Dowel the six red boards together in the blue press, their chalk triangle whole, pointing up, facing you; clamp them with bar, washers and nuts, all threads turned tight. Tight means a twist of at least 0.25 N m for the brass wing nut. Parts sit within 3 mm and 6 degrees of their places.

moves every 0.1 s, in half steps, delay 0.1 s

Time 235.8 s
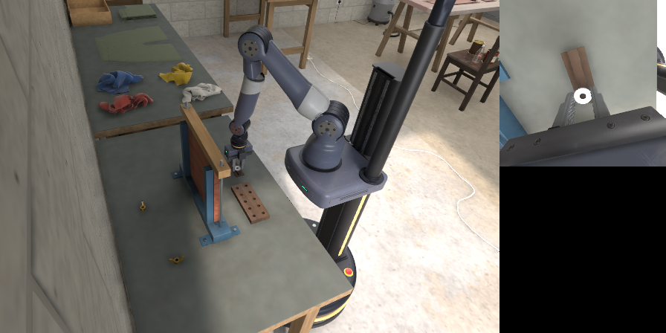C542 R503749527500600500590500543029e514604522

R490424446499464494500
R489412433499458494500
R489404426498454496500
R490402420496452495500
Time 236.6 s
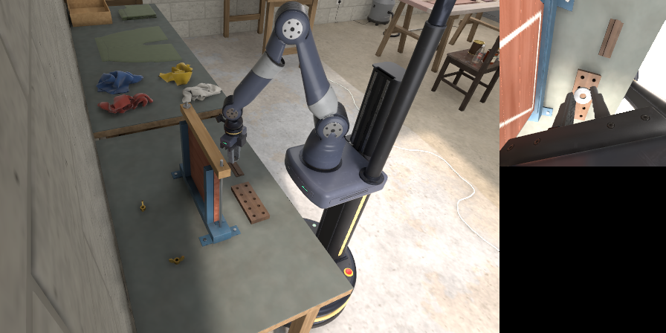C542 R498710497506600500546497589029e542578495

R493406419496454499500
R493404416496454499500
R493404416496454499500
R491406415496454502500
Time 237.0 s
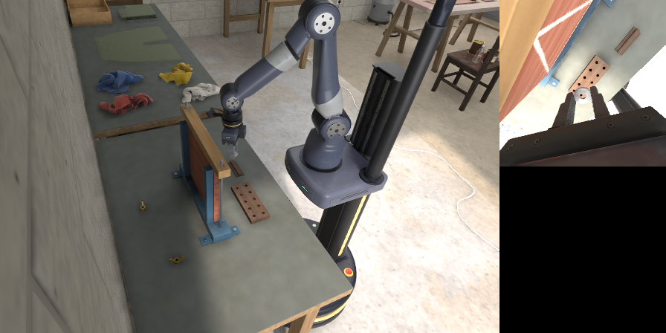C542 R497689479506600500513499599029e557573490

R490408412495454504500
R487412410495452504500
R482420407497452505500
R476438408498454506500
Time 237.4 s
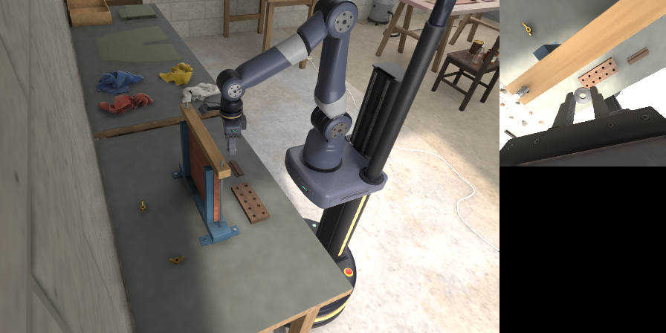C542 R494669459503600499477501597029e563572488

R475462421499462504500
R476488441499472504500
R484504463499482502500
R493510486499492502500
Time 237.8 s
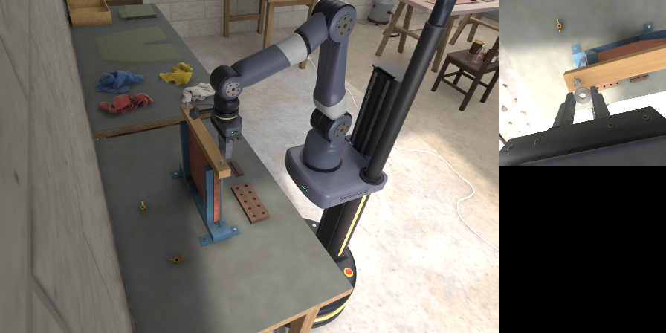C542 R490663443500600500453500588029e558573483

R498510499
hold
hold
hold
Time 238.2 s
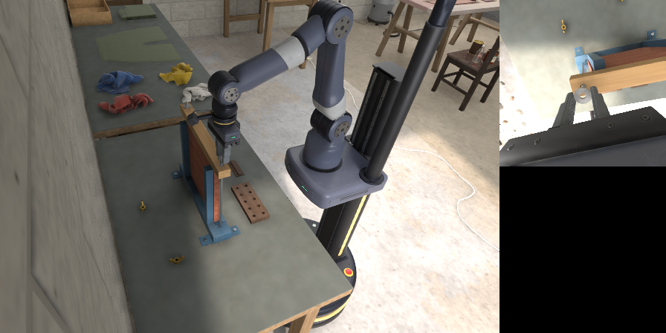C542 R489665442500600500451500587029e558574482

hold
hold
R501498503
hold
R501500503
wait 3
R499502502
R496506502
R496508502
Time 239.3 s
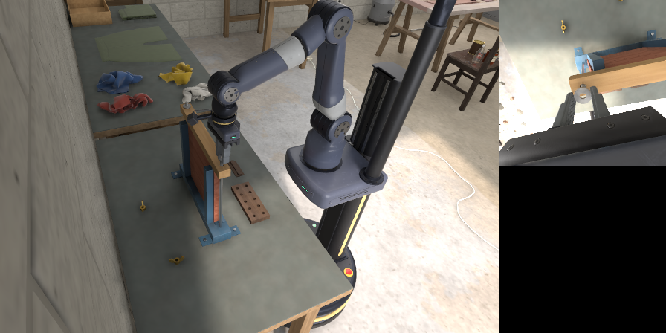C542 R489665443500600500451500587029e557574482

R499510502
R501510503
R499510502
R499510502
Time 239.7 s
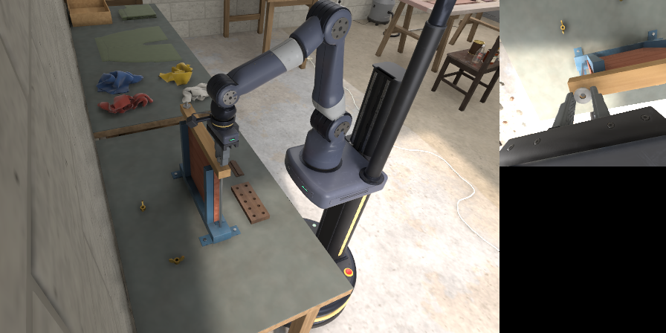C542 R488668443500600500451500587029e556574482

R502510501
R502510501
R502510501
R501510503
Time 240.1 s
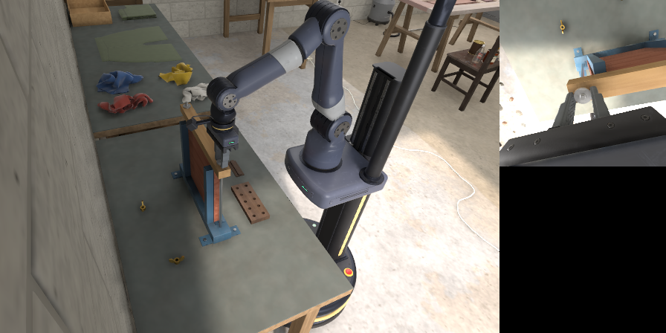C542 R488670443500600500451500587029e555574481

R501508503
R502506501
hold
hold
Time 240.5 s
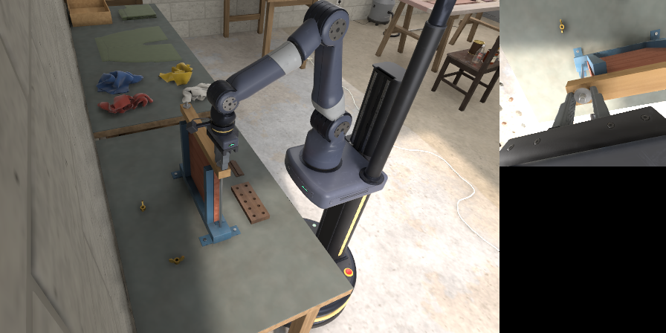C542 R488672443500600500451500587029e555575481

R499498502500500500516
hold
hold
hold
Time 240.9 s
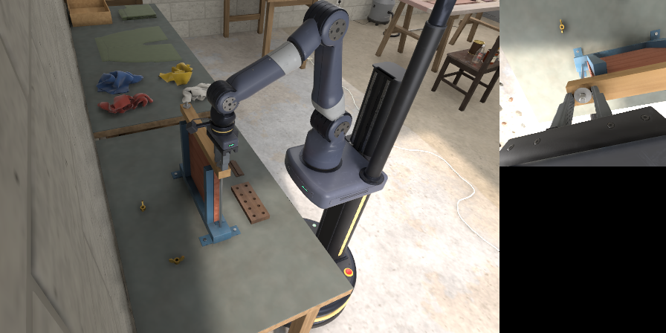C542 R488672443500600500451500587042e555575481

R502498501
R502486501
R502470501
R501450503
